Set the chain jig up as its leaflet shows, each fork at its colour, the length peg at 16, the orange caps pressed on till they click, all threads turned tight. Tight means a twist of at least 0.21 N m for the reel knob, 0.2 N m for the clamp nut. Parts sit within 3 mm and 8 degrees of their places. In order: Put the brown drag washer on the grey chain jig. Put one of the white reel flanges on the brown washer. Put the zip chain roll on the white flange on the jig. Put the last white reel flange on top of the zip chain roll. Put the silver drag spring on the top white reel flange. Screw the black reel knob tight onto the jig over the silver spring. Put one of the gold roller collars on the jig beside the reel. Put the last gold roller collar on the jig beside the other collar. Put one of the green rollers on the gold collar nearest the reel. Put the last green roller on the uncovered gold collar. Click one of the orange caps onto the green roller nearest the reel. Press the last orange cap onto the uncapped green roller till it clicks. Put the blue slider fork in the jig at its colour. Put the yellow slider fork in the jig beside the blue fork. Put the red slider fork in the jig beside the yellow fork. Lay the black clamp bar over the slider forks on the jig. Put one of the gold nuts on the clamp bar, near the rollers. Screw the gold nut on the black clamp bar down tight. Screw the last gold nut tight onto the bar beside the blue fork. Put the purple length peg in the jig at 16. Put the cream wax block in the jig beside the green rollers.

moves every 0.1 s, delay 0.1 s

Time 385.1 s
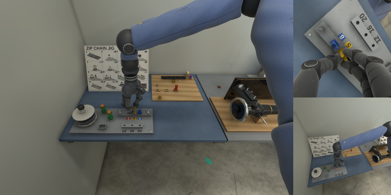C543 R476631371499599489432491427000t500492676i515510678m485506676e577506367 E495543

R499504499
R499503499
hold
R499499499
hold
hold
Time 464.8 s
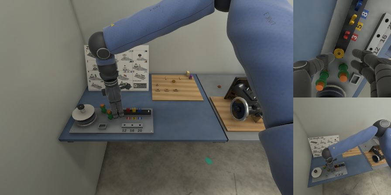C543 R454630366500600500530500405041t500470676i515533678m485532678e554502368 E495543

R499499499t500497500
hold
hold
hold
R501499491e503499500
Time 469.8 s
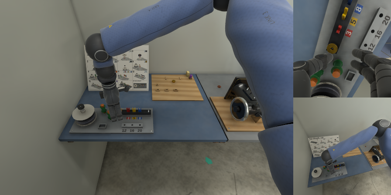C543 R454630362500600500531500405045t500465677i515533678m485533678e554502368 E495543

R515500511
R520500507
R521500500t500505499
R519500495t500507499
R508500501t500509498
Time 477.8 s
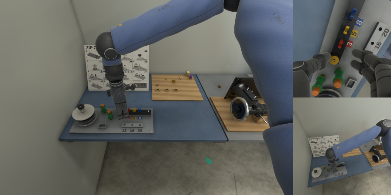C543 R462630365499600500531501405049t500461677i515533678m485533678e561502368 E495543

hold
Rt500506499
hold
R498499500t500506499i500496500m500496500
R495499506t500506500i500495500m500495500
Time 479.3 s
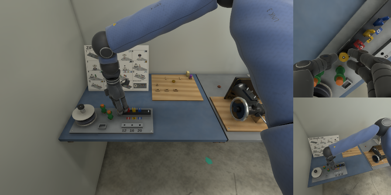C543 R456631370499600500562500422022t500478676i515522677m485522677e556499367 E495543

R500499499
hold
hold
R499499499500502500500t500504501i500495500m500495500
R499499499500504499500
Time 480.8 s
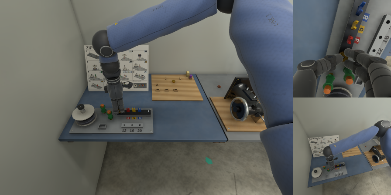C543 R457630371499600500520500402001t500491672i515514677m485515677e558503369 E495543

R499503500500519500500i500492497m500491497
R499504500500519499500t500506498m500490497
R499504499500518500500i500491496m500489496
R498505499500517500500t500507497i500490496e501509503
R498505500500511500500e500506502
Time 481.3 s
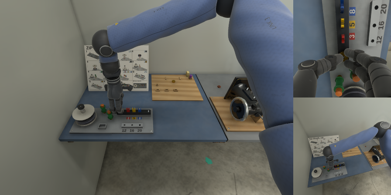C543 R457630371500600500487500401001t500491673i515514677m485515677e559506370 E495543

R498505500t500508496i500489495m500488495e499503501
R498505500500501500500e501506502
Rt500510496i500488495m500486495e501506502
hold
Rt500511495i500487495m500485494
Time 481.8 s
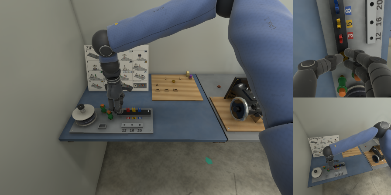C543 R457630371500600500481500402001t500491672i515514677m485515677e558507370 E495543

hold
R498503499t500505497i500492496m500491496
R498502499t500493501i500502499m500500499
R498501500t500485504i500509501m500507501
R498500500500497500500t500483505i500510502m500509502
R499500499500484500500t500484505i500510502m500509502
R499499498500469500500t500495501i500507501m500504500
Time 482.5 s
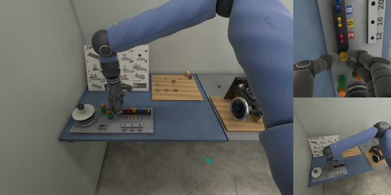C543 R457630371500600499484500401023t500476676i515522678m485522678e558506370 E495543

R498498498500462500500t500501500i500501500m500501500e497490497
R498498498500460500500m500499500
R498499499501460500500i500498500
R499500499500463500500e497489496
R499500499500477500500i500499500
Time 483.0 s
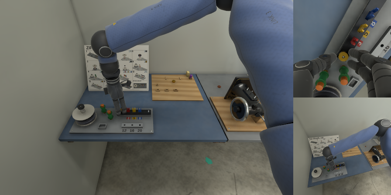C543 R456630370500600500551500414026t500475677i515524678m485524678e556501368 E495543

R499500499500491500500
R499501499
hold
hold
hold
R499499499500502500500t500505500i500495500m500495500
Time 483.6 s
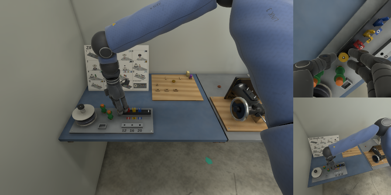C543 R456630370500600500563500422026t500475677i515524678m485523678e555499367 E495543

R500499499500504500500
R500499499500505500500t500505500i500495500m500494500
R499499499500506500500t500505500i500495500m500494500
R499499499501510500500t500501500i500495500m500500499
R499499499501515500500t500505498i500496499m500495498
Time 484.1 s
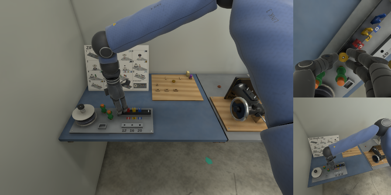C543 R456630370500600500556500417016t500480677i515519679m485519679e556500367 E495543

R499499499500518500500t500514494i500490496m500488496
R499499499500519500500t500522490i500485493m500483493
R499499499500519500500t500523489i500483492m500481492
R499500499500518500500t500520491i500485494
R499502499500518500500t500511495m500485494e501506502
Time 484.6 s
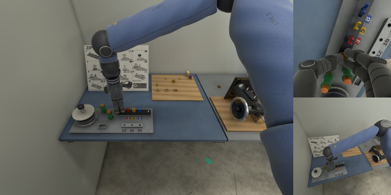C543 R457630371500600500526500404001t500491672i515514677m485515677e557503368 E495543

R499503499500518500500t500512495m500484494
R498503499500514500500t500513494i500486494
R498503500499510500500m500483493
R498503500499508500500
R498504499500507500500
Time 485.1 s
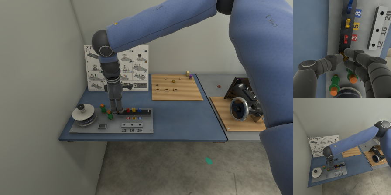C543 R457629371500600500503500400001t500491673i515514677m485516677e558504369 E495543

R499499499500500500500
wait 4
Rt500514493
Rt500510495i500489495m500486494
R499499499t500499499i500498498m500496497
R499498499t500486503i500508501m500506500
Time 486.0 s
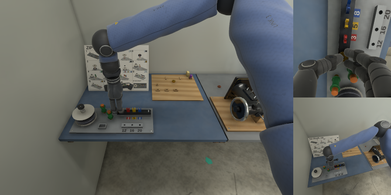C543 R457629370500600500502500400001t500491673i515513677m485515677e558505369 E495543

R500496500t500483504i500512501m500510501
R503487502t500482504i500512502m500511502
R507478506t500492501i500506501m500506501
R518476516t500498500m500502500
R530479527500499500500t500501500
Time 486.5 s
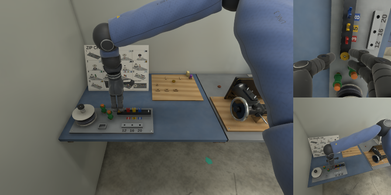C543 R459623372500600500502500400031t500472677i515525678m485525678e561502368 E495543

R537486533e534493493
R539492535t500501500e532495493
R539496535500499499500
R539497536
R539500536
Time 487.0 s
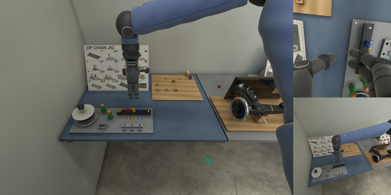C543 R479618390500600499504499400029t500473677i515525678m485525678e577498364 E495543

R539501535501499500500
R540503535e524504495
R539503535e520503495
R539504535501499499500
R539505535
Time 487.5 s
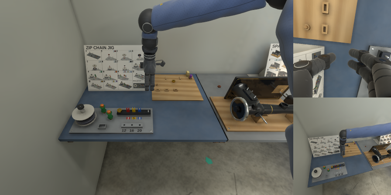C543 R500620410499600499505499400029t500473677i515525678m485525678e591499361 E495543

R539506534
R539507534
R539507535501499500500e511507499
R538507535
R539508535501499499500
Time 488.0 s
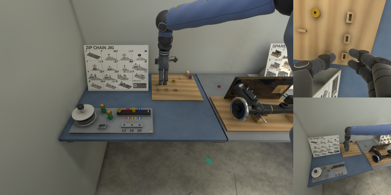C543 R520624428499600499506499400029t500473677i515525678m485525678e599503359 E495543

R539510534
R537511533
R535512531501499500500
R527512524
R518510516
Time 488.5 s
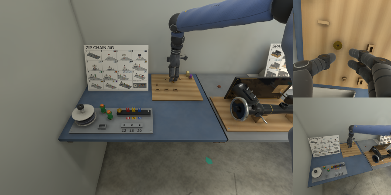C543 R540630446499600499508499400029t500473677i515525678m485525678e601509360 E495543

R508506507
Re496501502
R499498499501500499500
hold
R499500499
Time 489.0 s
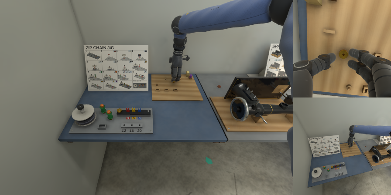C543 R544633449499600500508500400029t500473677i515525678m485525678e601510361 E495543

R499506499
R499511499
R499511499
R499507499
R499503498
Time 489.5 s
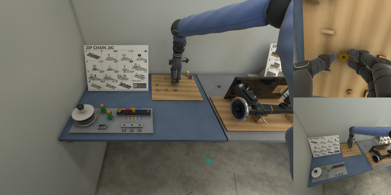C543 R544638449500600500508500400029t500473677i515525678m485525678e600513362 E495543

hold
hold
hold
Rt500505500i500495500m500495500
hold
Rt500505500i500495500m500495500
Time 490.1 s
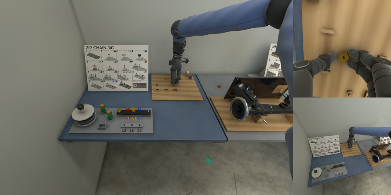C543 R543638449500600500508500400025t500475677i515523678m485523678e601513362 E495543

Rt500505500i500495500m500495500
Rt500505500i500495500m500495500
Rt500502500i500498500m500495500
Rt500502499m500499499
Rt500505498i500497499m500498499
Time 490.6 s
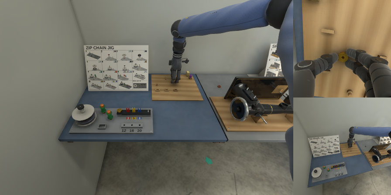C543 R543638449500600500508500400017t500479677i515519679m485518678e601513362 E495543

Rt500508497i500495498m500496498
hold
R499498498i500495498m500495498
R497493495
R493489488500499500500
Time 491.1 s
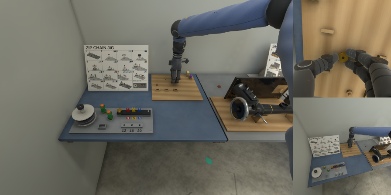C543 R543638449500600500508500400015t500480676i515518678m485518678e601513362 E495543

R486487477
R479488466500498500500
R474488458500497500500
R473489455500497500500e506490494
R471489454499497500500
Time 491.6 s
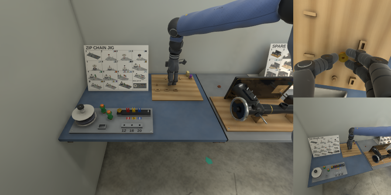C543 R534633434500600501511501401015t500480676i515518678m485517678e605509359 E495543

R471490453499497500500
R471491453499497500500
R472491453499497500500
R472492453499497500500e497492498
R471492453499497500500
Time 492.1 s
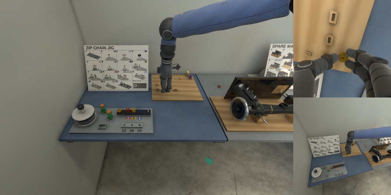C543 R520628410500600501517501401015t500480676i515518678m485517678e607504356 E495543

R471492453499497500500
R471493454499497500500
R471494453499497500500
R471495453499497500500e487495504
R472496454499497501500e484496504
